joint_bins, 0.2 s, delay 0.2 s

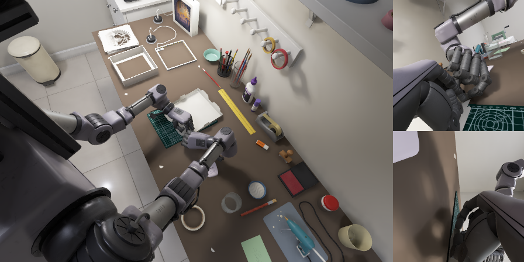R joints 24 -4 60 63 -101 -156, 472 -18 14, 30 73 -61, -83 51 21, 1, tips 16 35 108, 22 56 109, 5 44 70, -11 41 62, -27 38 56. L joints 21 -6 63 66 -83 -75, 479 -4 15, -15 -57 -81, -29 81 -51, 0, tips 21 -44 80, 21 -55 126, 5 -53 123, -11 -40 66, -27 -37 60. Torso joints 470. Base. Camera 131 -295 914, 39 26 -88, 64 -77 5

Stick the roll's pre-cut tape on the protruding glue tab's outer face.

128 128 128 128 128 128 0 128 128 128 128 128 128 128 128 128 128 128 128 128 128 128 128 128 128 128 128 128 0 128 128 128 128 128 128 128 129 128 128 128 128 128 128 128 128 128 128 128
